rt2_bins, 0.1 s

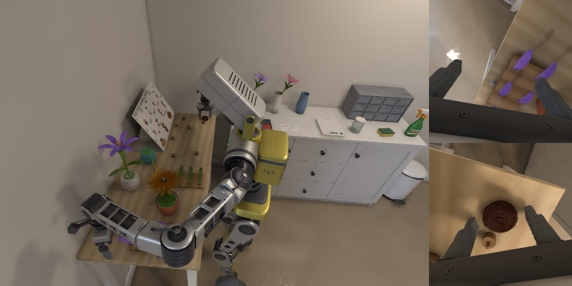R 385 -626 21, 0 0 -100, -79 -62 0, 70. L 440 440 202, 0 0 -100, 39 -92 0, 110. Base. Camera 25 753 1031, 15 -73 -66, -97 -23 4

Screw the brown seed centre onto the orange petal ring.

0 128 128 128 128 128 128 149 128 128 128 128 128 128 0 128 128 128
